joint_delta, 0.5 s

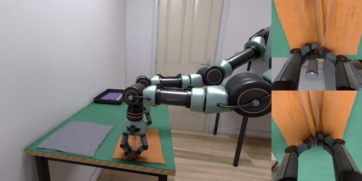R joints 52 -13 36 -8 -88 12, 646 -102 15, 1 0 -100, 100 -3 1, 0, tips 0 -11 143, 12 5 144, -12 6 144. L joints 52 -14 36 -8 -87 9, 647 97 15, 2 0 -100, -100 3 -2, 0, tips 0 10 142, 12 -3 144, -12 -5 143. Torso joints 669. Base. Camera 564 579 386, 16 -96 -24, -99 -17 2

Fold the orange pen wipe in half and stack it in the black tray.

R489497533495479498500t500518490i500486493m500486493 L494497523496481499500t500483492i500518492m500509495 B500500500
